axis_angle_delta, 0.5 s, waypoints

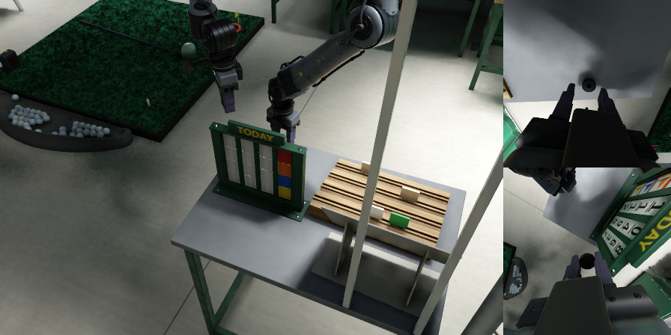R 225 -89 268, 0 1 -100, 74 67 1, 28. L 82 15 46, 0 0 -100, -24 -97 0, 46. Base. Camera 1054 428 1022, -61 -34 -72, -43 90 -6

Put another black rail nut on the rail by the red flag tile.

right position: 6.8 -0.3 0.7; rotation: -0.03 0.00 1.00 13.5; gripper: 0.0
left position: 0.1 -0.3 -0.1; rotation: -0.22 -0.39 0.89 0.2
base: 0.0 0.0 0.0
